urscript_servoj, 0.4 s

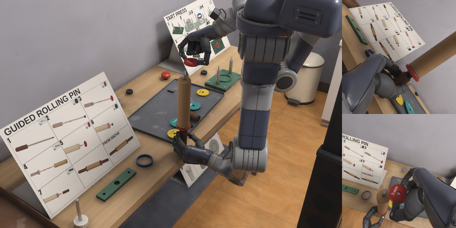R joints -26 24 -19 121 -5 -102 51, 389 61 332, 1 40 -92, 100 0 0, 28, tips 17 18 107, 16 76 108, 6 45 63, -10 42 56, -22 42 51. L joints -59 -4 1 38 66 86 59, 387 99 66, 88 -45 13, -44 -89 -11, 20, tips 16 -28 124, 20 -64 126, 5 -63 125, -12 -61 121, -27 -59 109. Torso joints 748. Base. Camera -273 969 904, 52 -64 -57, -77 -64 0
servoj([-0.4471, 0.4124, -0.3325, 2.1063, -0.0890, -1.7737, 0.8954]) # right
rq_move(181) # right
set_thumb([0.017, 0.018, 0.107]) # right
set_index([0.016, 0.076, 0.108]) # right
set_middle([0.006, 0.045, 0.063]) # right
set_ring([-0.010, 0.042, 0.056]) # right
set_little([-0.022, 0.042, 0.051]) # right
servoj([-1.0212, -0.0742, 0.0181, 0.6624, 1.1524, 1.5084, 1.0237]) # left
rq_move(202) # left
set_thumb([0.016, -0.028, 0.124]) # left
set_index([0.020, -0.064, 0.126]) # left
set_middle([0.005, -0.063, 0.125]) # left
set_ring([-0.012, -0.061, 0.121]) # left
set_little([-0.027, -0.059, 0.109]) # left
set_torso([0.748])
set_base([0.000, 0.000, 0.0000])

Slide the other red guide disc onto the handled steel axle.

servoj([-0.4508, 0.4282, -0.3275, 2.1021, -0.0727, -1.7849, 0.8975]) # right
rq_move(221) # right
set_thumb([0.017, 0.025, 0.105]) # right
set_index([0.017, 0.069, 0.105]) # right
set_ring([-0.011, 0.042, 0.056]) # right
servoj([-1.0210, -0.0733, 0.0187, 0.6521, 1.1536, 1.5053, 1.0272]) # left
rq_move(241) # left
set_thumb([0.011, -0.058, 0.112]) # left
set_index([0.021, -0.045, 0.119]) # left
set_middle([0.004, -0.057, 0.123]) # left
set_ring([-0.011, -0.057, 0.120]) # left
set_little([-0.028, -0.057, 0.108]) # left
set_base([0.000, 0.000, -0.0001])
